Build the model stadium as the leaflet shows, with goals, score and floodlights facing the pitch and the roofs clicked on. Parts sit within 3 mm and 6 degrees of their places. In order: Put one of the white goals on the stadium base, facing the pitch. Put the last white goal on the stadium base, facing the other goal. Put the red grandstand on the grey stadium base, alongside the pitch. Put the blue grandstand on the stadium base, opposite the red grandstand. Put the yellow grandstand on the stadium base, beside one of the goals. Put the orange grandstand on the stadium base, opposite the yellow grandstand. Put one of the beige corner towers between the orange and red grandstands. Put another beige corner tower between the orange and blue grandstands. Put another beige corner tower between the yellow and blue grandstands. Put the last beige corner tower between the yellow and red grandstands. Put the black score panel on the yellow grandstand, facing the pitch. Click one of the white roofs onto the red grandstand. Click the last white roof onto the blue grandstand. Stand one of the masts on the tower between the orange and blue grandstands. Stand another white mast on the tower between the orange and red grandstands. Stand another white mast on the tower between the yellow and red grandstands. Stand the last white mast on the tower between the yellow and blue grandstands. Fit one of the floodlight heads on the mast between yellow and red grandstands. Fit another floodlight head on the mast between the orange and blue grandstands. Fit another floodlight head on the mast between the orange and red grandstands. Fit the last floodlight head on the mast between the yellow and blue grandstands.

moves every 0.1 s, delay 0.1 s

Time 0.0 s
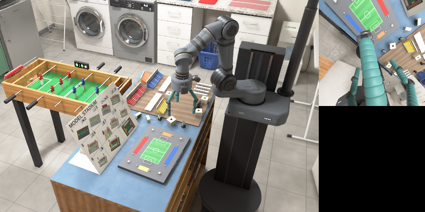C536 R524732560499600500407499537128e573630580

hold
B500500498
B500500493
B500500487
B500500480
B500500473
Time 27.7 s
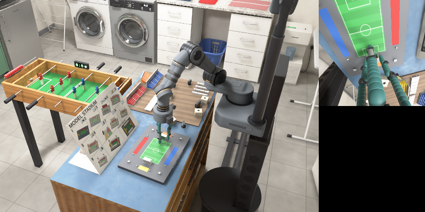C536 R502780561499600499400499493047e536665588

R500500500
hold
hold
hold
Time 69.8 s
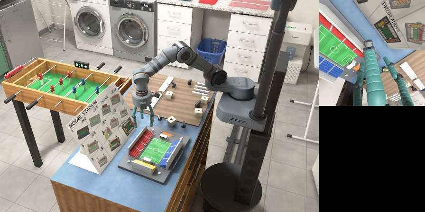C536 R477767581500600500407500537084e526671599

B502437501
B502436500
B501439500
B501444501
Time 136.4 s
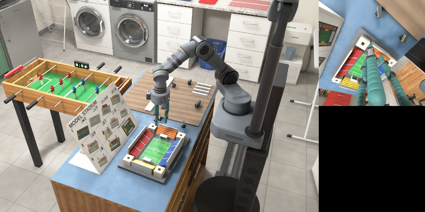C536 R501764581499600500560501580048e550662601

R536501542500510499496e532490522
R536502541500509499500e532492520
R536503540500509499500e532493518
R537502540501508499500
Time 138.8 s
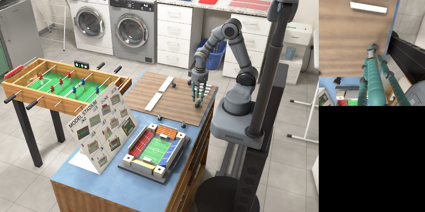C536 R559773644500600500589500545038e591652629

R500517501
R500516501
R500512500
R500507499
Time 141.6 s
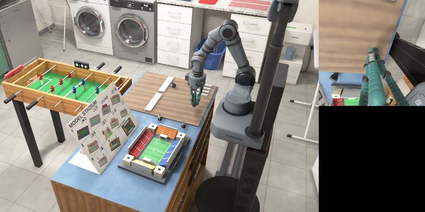C536 R552774635499600501585500552022e586652625

R469490454499488500500
R469491454499488500500
R469492453499488500500e481504482
R469492453499488500500
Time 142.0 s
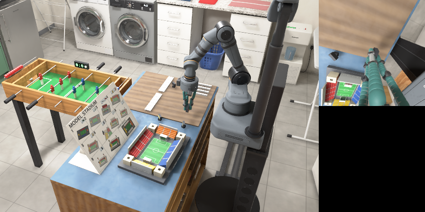C536 R539769615500600501575499566022e579652617

R470492453499487500500
R469493453499487501500
R469494453499487500500
R470493453499486500500
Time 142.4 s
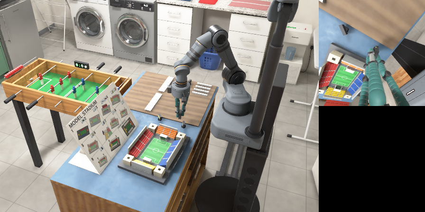C536 R525766595500600501561499579022e568654609

R470493453499486501500
R470494452499486501500
R470494452500485501500
R470495452500484501500
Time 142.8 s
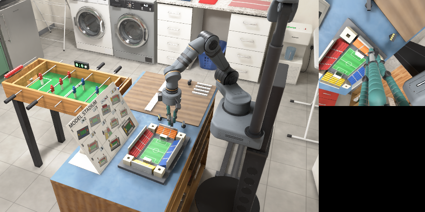C536 R512763574500600500543500590022e556657598

R470495452500484501500e473516470
R471495452499483501500
R472495451499482501500
R472496451499480501500
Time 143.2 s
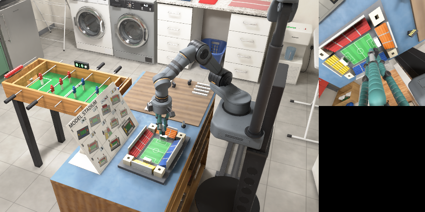C536 R500760553500600501520499598022e543663585

R473497450500479500500
R474498450500478501500
R475500449500476501500
R476502449499474501500
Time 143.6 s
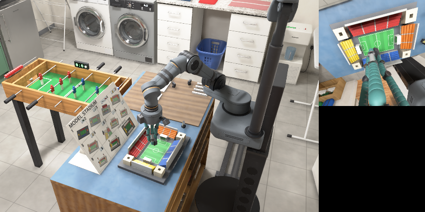C536 R488759532500600501489500599022e531670569

R477505451499473501500
R481510459499476501500
R486513468500481502500
R492512481499489502500
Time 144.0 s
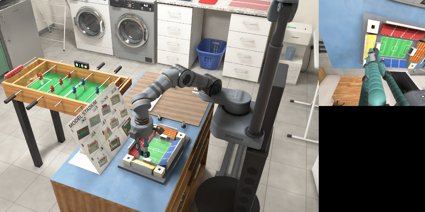C536 R478761512501600501453500588022e520678551

R497508492499495501500
R499504499
hold
hold
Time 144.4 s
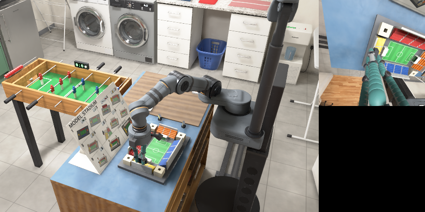C536 R476765506499600500443499582022e519682546

R500500500
hold
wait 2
R500501500
R500503500
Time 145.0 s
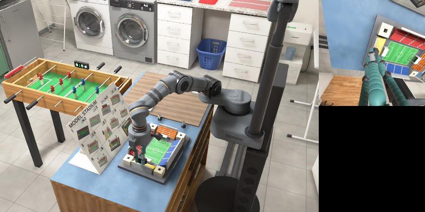C536 R476765506499600500444500583022e519682547

R500504499501499500500
R500505499
R500506499
R500506500
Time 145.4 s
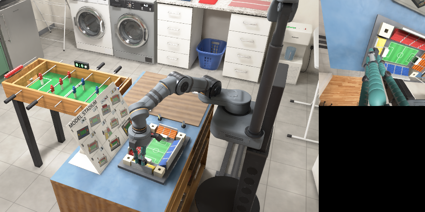C536 R476766506499600501443499582022e518683546

R500505501
R499505501
R500500500
hold
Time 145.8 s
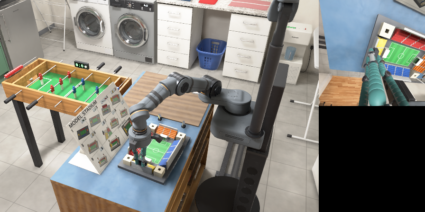C536 R476768506499600501443499582022e518684546

R499500500
hold
hold
hold
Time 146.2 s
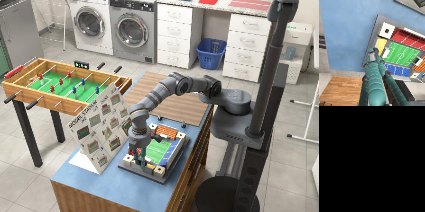C536 R476768506499600501443499582022e518684546

hold
R500500500
R499500500
R499501500
hold
R501500499
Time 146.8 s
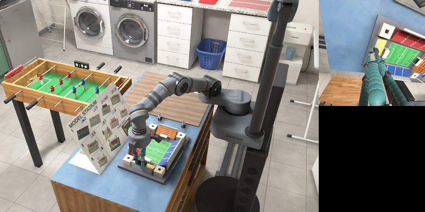C536 R476768506499600501443499582022e518684546

hold
R501500500
hold
R501500501
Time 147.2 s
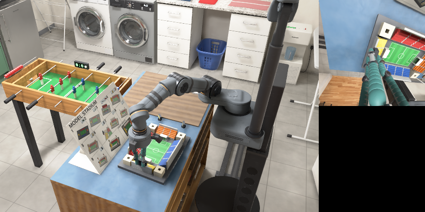C536 R476768506499600501443499582022e518684546

R500500501
hold
R499500501
R499500500
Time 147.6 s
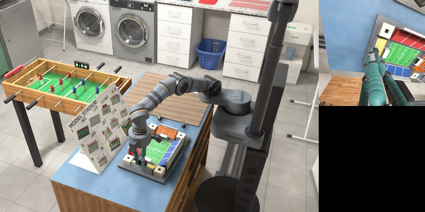C536 R476768506499600501443499582022e518684546

hold
R500502499
R500504499
R501505500
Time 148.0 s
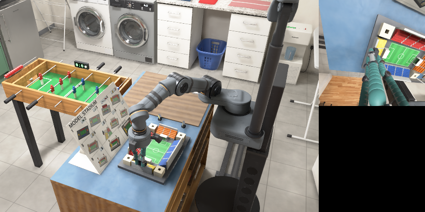C536 R476769506499600501443499582022e518684546

R500504500
R500503500
hold
hold
